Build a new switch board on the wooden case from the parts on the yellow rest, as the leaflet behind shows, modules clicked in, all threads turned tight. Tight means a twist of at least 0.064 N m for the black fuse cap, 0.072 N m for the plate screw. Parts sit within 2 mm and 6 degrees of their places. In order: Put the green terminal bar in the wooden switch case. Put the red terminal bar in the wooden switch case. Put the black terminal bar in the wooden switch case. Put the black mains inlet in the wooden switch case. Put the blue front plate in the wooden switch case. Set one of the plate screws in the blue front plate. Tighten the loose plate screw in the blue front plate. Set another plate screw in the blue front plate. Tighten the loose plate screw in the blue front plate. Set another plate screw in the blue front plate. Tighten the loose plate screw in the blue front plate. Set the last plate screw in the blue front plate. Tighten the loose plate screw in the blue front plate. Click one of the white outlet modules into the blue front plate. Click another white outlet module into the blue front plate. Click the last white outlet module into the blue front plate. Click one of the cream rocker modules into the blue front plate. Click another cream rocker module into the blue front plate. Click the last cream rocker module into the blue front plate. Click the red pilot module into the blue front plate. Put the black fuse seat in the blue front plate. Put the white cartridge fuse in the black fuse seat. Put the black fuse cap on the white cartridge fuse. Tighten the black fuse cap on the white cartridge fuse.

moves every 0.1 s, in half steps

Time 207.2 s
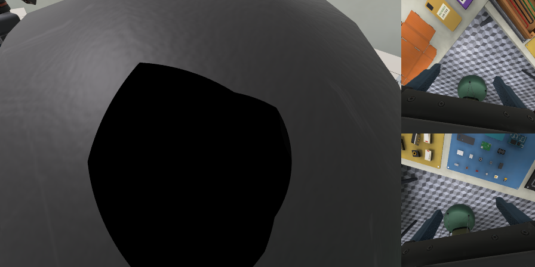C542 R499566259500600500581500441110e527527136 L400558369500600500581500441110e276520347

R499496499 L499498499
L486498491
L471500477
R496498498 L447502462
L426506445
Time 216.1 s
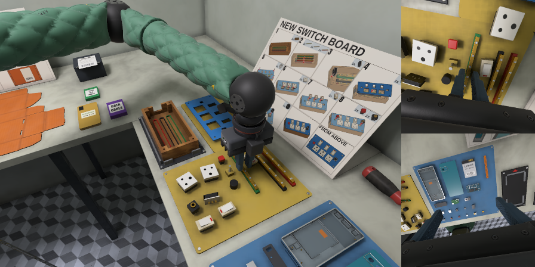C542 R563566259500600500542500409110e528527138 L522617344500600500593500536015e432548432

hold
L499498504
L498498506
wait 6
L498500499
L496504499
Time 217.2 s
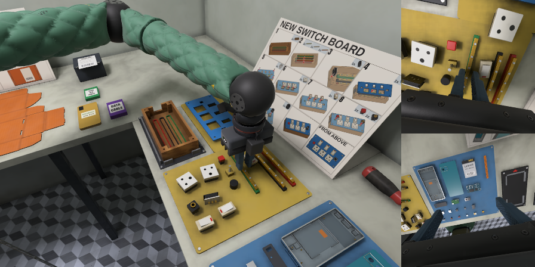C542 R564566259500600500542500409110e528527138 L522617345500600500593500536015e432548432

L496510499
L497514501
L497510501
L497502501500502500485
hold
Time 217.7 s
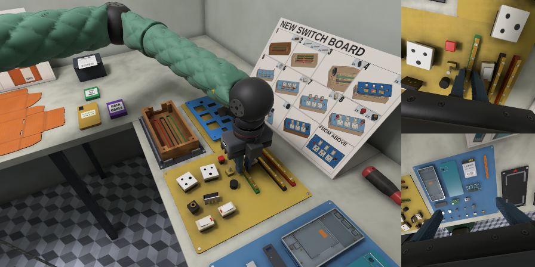C542 R564566259500600500542500409110e528527138 L522620345500600500593500536015e432549432

hold
hold
L497494501
L496474501
L492452504
L479434518500498500500e485468514
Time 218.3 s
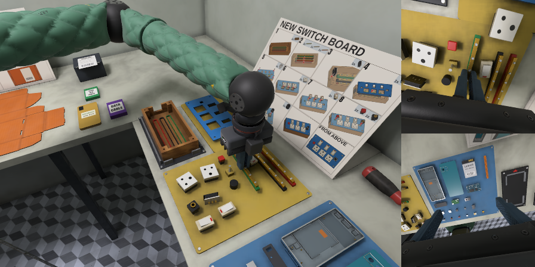C542 R564566259500600500542500409110e528527138 L522615345500600500594500535006e431547433

L459428539
L432442563500496500500
L411468579
L402488589500496500500
L401494591500496500500e378492547
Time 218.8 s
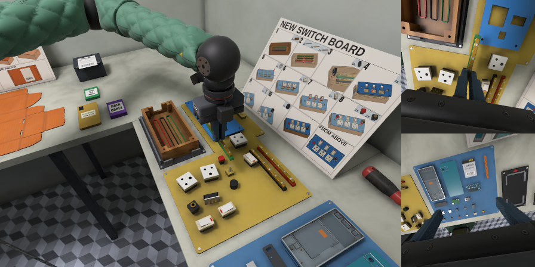C542 R563566259500600500542500409110e528527138 L504604361500600500592500538006e409541444

L401498591499496502500e376492540
L402498589499496502500e372492534
L405502584500496500500
L412506577500496500500
L430524561
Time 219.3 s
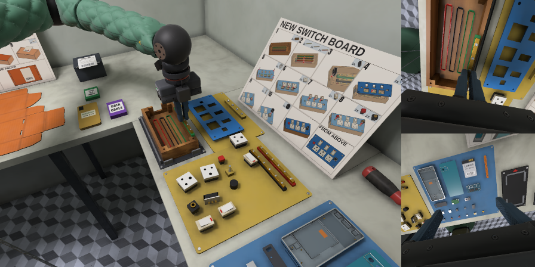C542 R563566259500600500542500409110e528527138 L480605384501600500591500541006e374539453

L454540541
L476548519
L491546507
L498528499
hold
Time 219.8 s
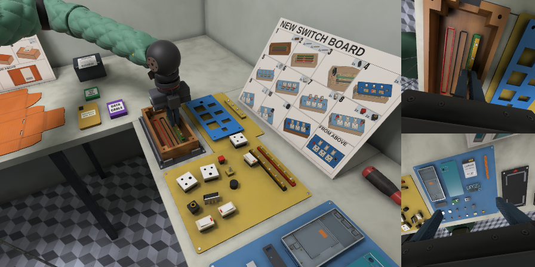C542 R564567259500600500542500409110e528527139 L474616390500600500591500542006e366542453

L499496497
hold
hold
hold
L501496498
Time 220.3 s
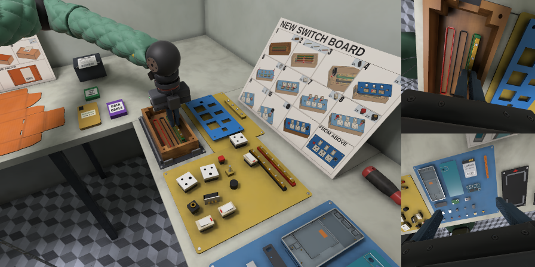C542 R563566259500600500542500409110e528527139 L474616389500600500591500542006e366542453

L501496496
hold
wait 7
L498498499
L496502499
L496504499
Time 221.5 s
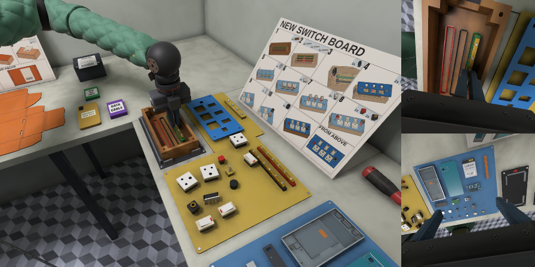C542 R563566259500600500542500409110e528527138 L474616389500600500591500542006e366542453

L498506499e513502498
L498508499e513502498
L499508497e515500499
L499508497e511506499
Le511504499
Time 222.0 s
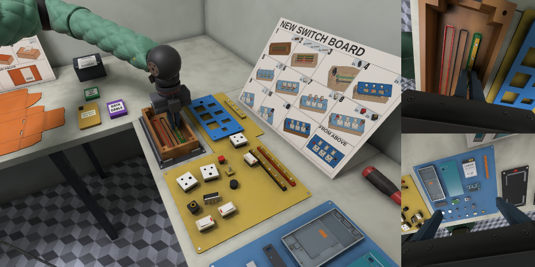C542 R563566259500600500542500409110e528527138 L474618389500600500591500542006e367542453

L498498499
hold
R498498499
hold
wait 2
L498498499500498500510
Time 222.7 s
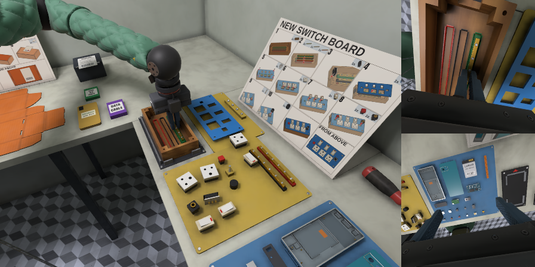C542 R563566259500600500542500409110e528527138 L474618389500600500591500542006e367542453

L498498499500498500506
hold
hold
L500486500
L501468498
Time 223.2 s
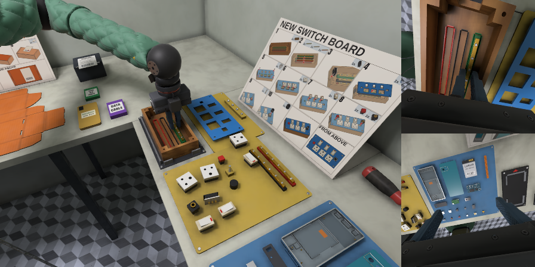C542 R563566259500600500542500409110e528527138 L474617389500600500591500542012e367542453

L514450490
L538442475
L567448460500502500503
L590468447
L604486438e640502474
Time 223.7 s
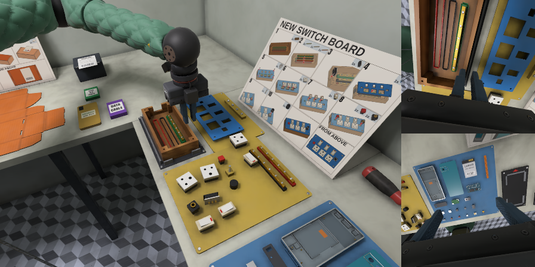C542 R563566259500600500542500409110e528527138 L487606382500600500591500542013e382540452

L607494435
L607496435
L606498437
L606496437
L609496436e628506441
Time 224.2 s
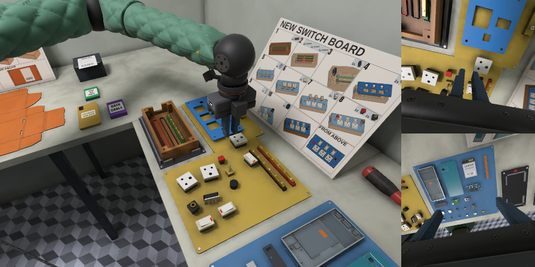C542 R563567259500600500542500409110e528527138 L518606364499600500591501542015e415541442

L609498436
L606502437
L590514447
L574528458
L550538473
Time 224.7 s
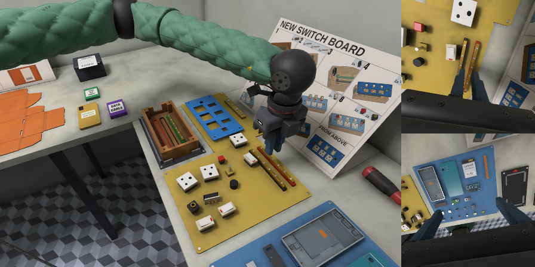C542 R564567259500600500542500409110e528527138 L542610349499600500591501542015e440543427

L524544487
L505538498
hold
hold
hold
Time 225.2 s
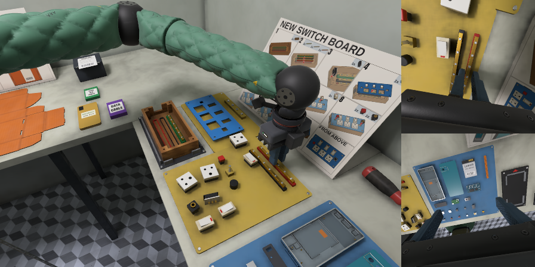C542 R563566259500600500542500409110e528527138 L544616348500600500591500542015e444547424

hold
L497498501
L497498503
hold
hold
L496496501
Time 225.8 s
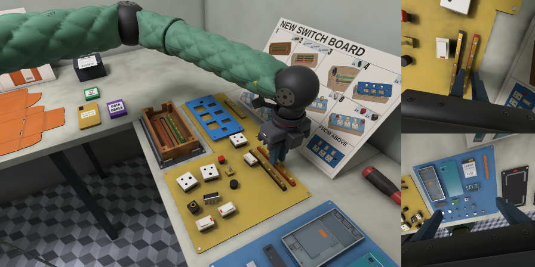C542 R564567259500600500542500409110e528527138 L544617349500600500591500542015e443547425

hold
L497498501
L497500501
L495504502
L495510502
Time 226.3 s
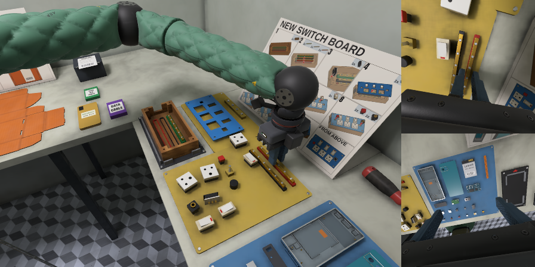C542 R564567259500600500542500409110e528527138 L544617349500600500591500542015e443548425

L496514501
L498510499
L498502499500500500485
hold
hold
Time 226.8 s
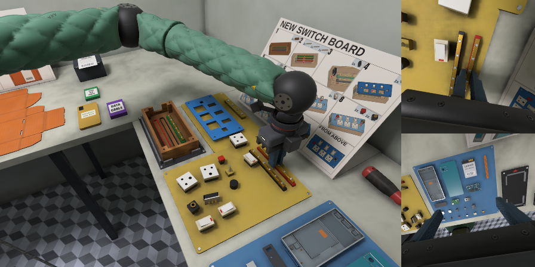C542 R564567259500600500542500409110e528527138 L544619349500600500591500542006e443549425

hold
L497496501
L497478501
L493456502
L478436509
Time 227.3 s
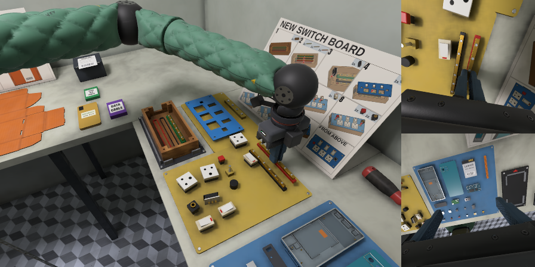C542 R564567259500600500542500409110e528527138 L543614349500600500591500542006e443547425

L455428520e475464523
L425442533
L398462543
L383484551
L380492554
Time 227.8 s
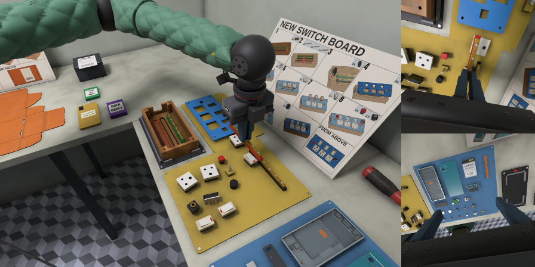C542 R563566259500600500542500409110e528527138 L524604357501600500591499542006e425540437

L381498552
L381498552
L381498552e389494540
L378498553
L378498553
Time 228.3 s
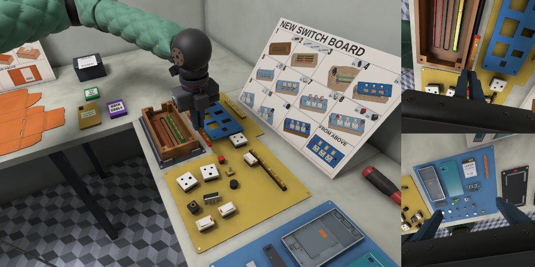C542 R563566259500600500542500409110e528527138 L491604372501600500591500542006e394539449

L381502552
L384504549
L394508544
L415522536
L443540525e445506500
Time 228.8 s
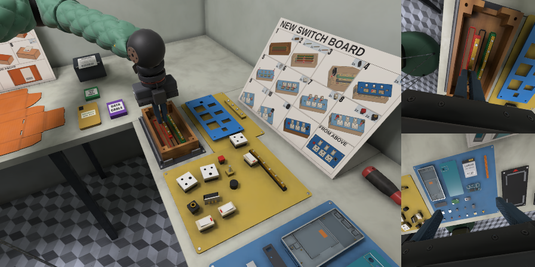C542 R563566259500600500542500409110e528527138 L465607383500600499591500542006e362539453

L471548511e481508500
L490546505
L497528501
L498508499
hold
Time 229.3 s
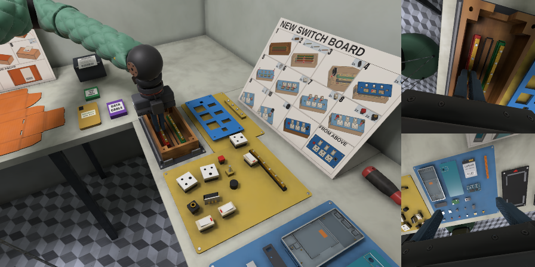C542 R563567259500600500542500409110e528527139 L463616384500600500591500542006e359541453

hold
hold
hold
L501498498
L501498496
hold
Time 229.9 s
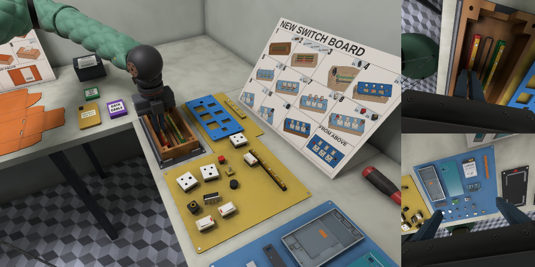C542 R563566259500600500542500409110e528527139 L463616384500600500591500542006e359541453

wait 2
L498498499
L498502499
L500504500
L500506500
L498506499
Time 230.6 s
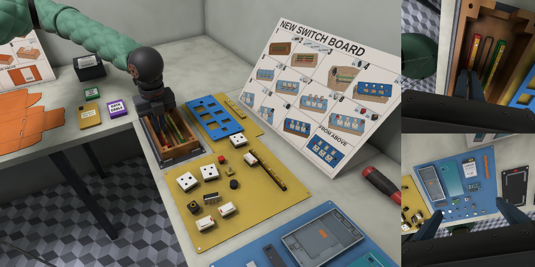C542 R563566259500600500542500409110e528527139 L463617384500600500591500542006e359541453

L499508497
L499506497
hold
L498498499
hold
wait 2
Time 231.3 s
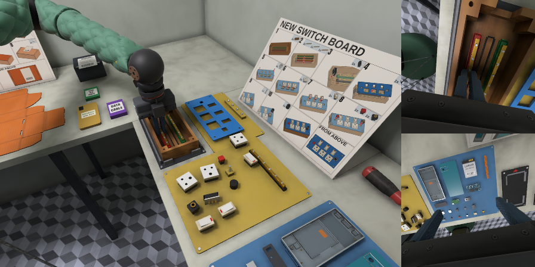C542 R563566259500600500542500409110e528527139 L463618384500600500591500542006e359542453

hold
hold
L498498499500500500510
L498498499500500500506
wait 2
L499486497
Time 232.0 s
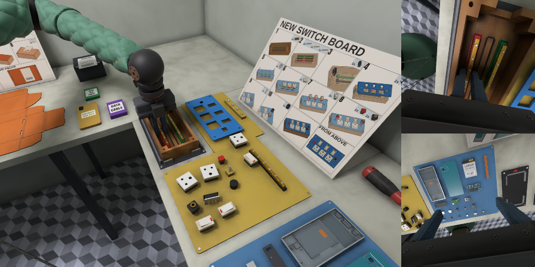C542 R563566259500600500542500409110e528527139 L463618384500600500591500542012e359542453

L499466497
L514448490
L544442477
L575450460502500501503
L598470449e635500489
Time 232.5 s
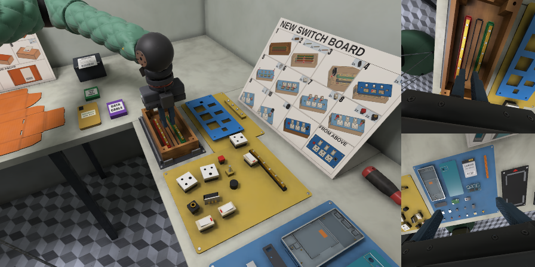C542 R563566259500600500542500409110e528527138 L471607380500600500591500542013e370540453

L611486441e646504483
L614494440e644508474
L614494440e641508466
L612496439
L612498439
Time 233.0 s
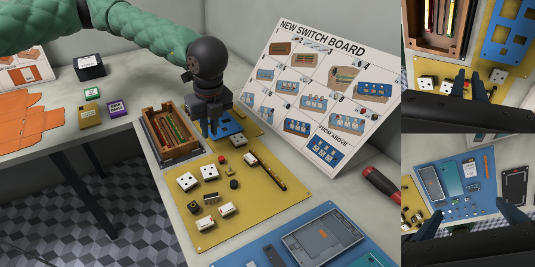C542 R563567259500600500542500409110e528527138 L504606363499600500591501542015e405540446

L611498441
L613500442
L611502443e612508439
L601512448e602510438
L583526457
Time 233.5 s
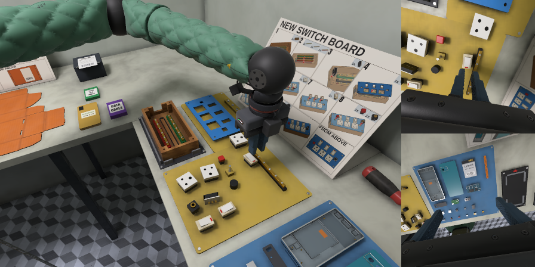C542 R564567259500600500542500409110e528527138 L532608348499600500591501542015e435542431

L554540472
L527546488
L507538498
L497520501
hold
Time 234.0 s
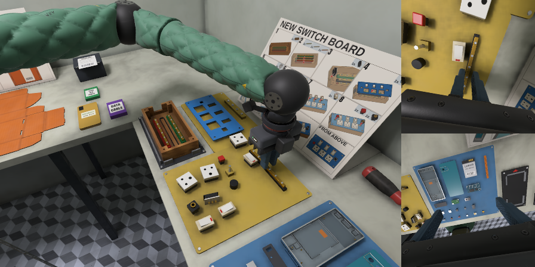C542 R563566259500600500542500409110e528527138 L538617345499600500591500542015e442547426

hold
hold
hold
hold
L496496505
L494496504
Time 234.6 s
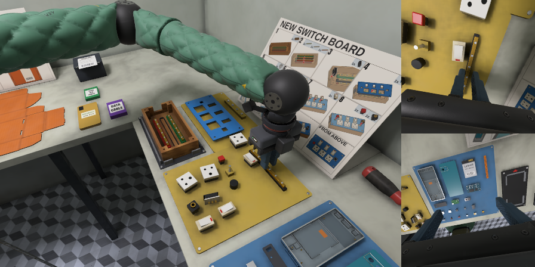C542 R564567259500600500542500409110e528527138 L538617345500600500591500542015e441547426

hold
hold
hold
L497500501
L497504501
L497512501
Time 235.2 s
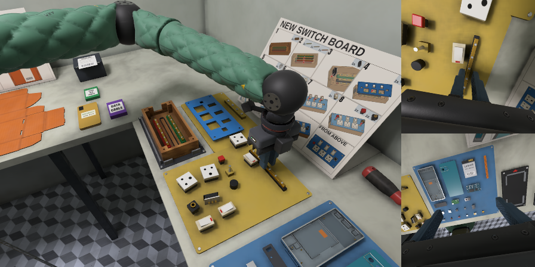C542 R564567259500600500542500409110e528527138 L538617346500600500591500542015e441547426

L497516501
hold
L496500499498502499485
L496498499
L497498501500500500500
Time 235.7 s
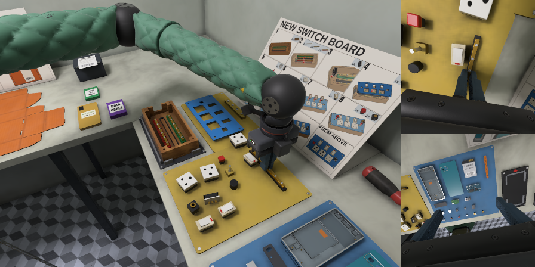C542 R563567259500600500542500409110e528527138 L538620346500600500591500541006e441549426

hold
L497494501
L496476501
L492452504
L474430514
L450426529
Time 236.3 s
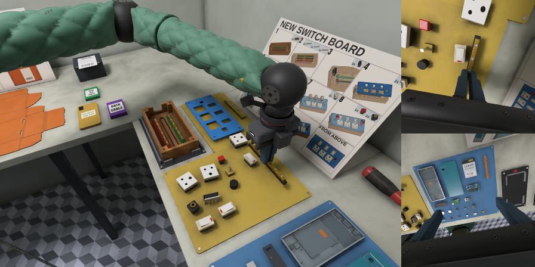C542 R564567259500600500542500409110e528527138 L537614347500600500591500541006e439545428

L419444546
L396468561e408482557
L385488568
L380494571
L382498567
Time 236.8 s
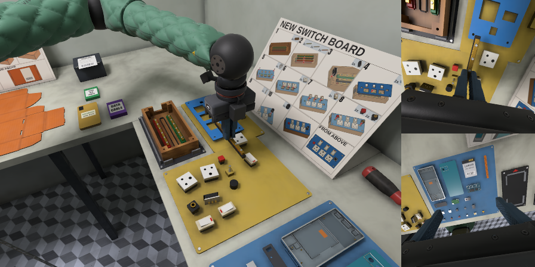C542 R563566259500600500542500409110e528527138 L514604360500600500591500541006e414540443

L382498567
L381500569
L380500571e366496532
L386502566500498500500e369490524
L397506560
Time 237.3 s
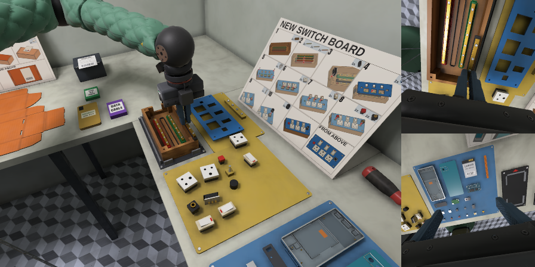C542 R563566259500600500542500409110e528527138 L484604377500600500591500541006e379539452

L416524547
L440540532
L471548517
L489546507
L498528499
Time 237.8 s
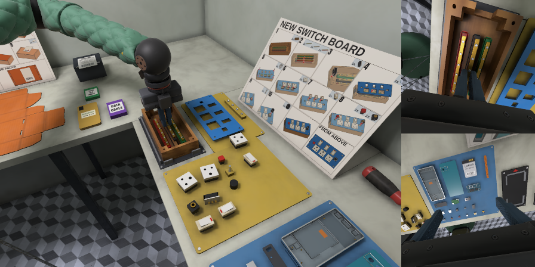C542 R563566259500600500542500409110e528527139 L468614387500600500591500542006e362541453

L499510497
hold
hold
hold
hold
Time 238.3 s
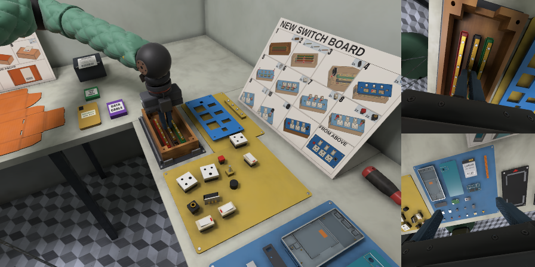C542 R563566259500600500542500409110e528527139 L468616387500600500591500542006e362542453

L501496496
hold
hold
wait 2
L499498497
hold
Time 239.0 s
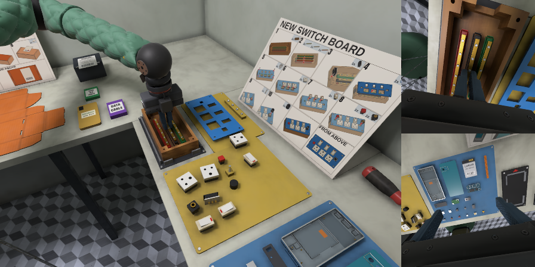C542 R563566259500600500542500409110e528527139 L468616386500600500591500542006e363542453

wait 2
L497498501
L497500501
L497504501
L497506501
L498508499
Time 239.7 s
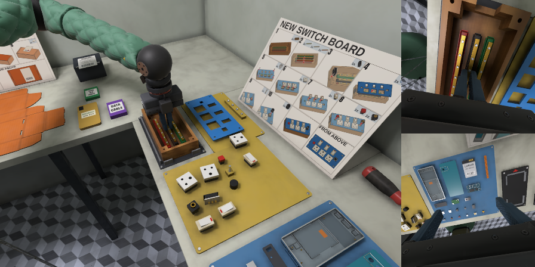C542 R563566259500600500542500409110e528527139 L468617387500600500591500542006e363542453

L498508499
L500506500
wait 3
L498498499
hold
hold
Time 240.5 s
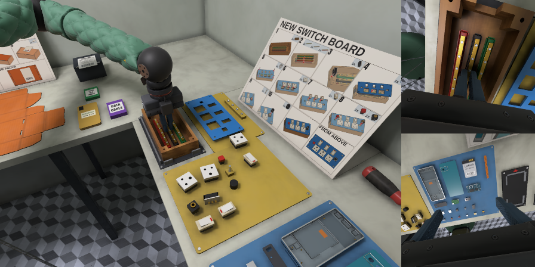C542 R563567259500600500542500409110e528527139 L468618387500600500591500542006e363543453

hold
L498496499
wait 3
L498498499500500500510
L498498499500500500506
hold
hold
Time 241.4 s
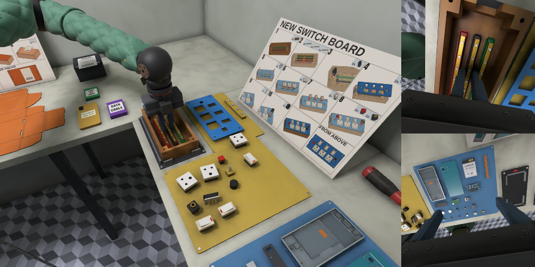C542 R563566259500600500542500409110e528527139 L468618387500600500591500542012e363543453

L499494497
L499478496
L503458491500496500500
L515444469500482500500
L528444442500464500508
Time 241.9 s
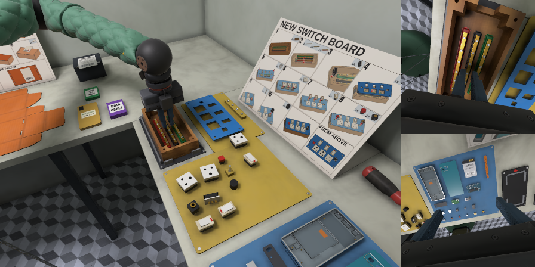C542 R563566259500600500542500409110e528527138 L470611384500600500588500547012e365541453

L543460413500448500500e610504489
L552478393500436500500e633510482
L557492384500430500500e644516474
L557496384500430500500e643522467
L558496380500428500500e649524456
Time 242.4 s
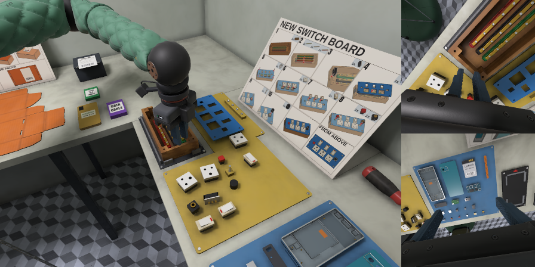C542 R564567259500600500542500409110e528527139 L483606358500600500550500587020e396543449

L556498386500428500500e638526450
L556500386500428500500e634526443
L553504389499432497500e623528439
L545514406499442497500
L535526423500452500500
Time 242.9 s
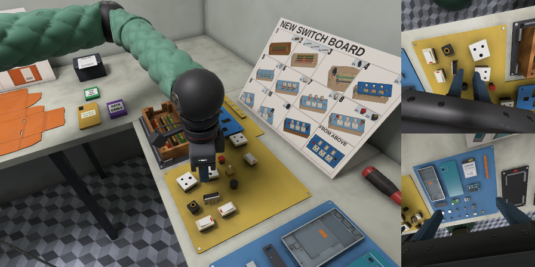C542 R564567259500600500542500409110e528527138 L498608329500600500491500600020e429550434

L519536458500472500500
L506540483499488497500
L499528497
hold
L497498501500500500500
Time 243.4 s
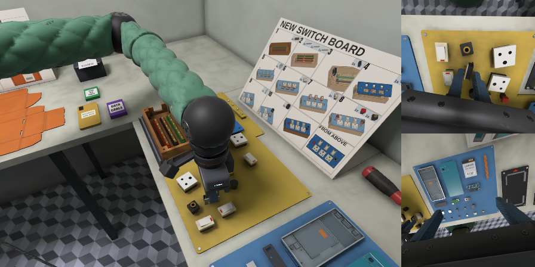C542 R563566259500600500542500409110e528527139 L501615323500600500478500598020e434555430

hold
hold
L497500501
L497504501
L496510501
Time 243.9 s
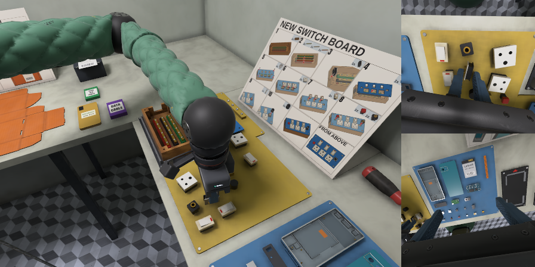C542 R564567259500600500542500409110e528527138 L501616323500600500478500598020e434556430

L496514499
L498510499
L497502501500500500480
L497498501
hold
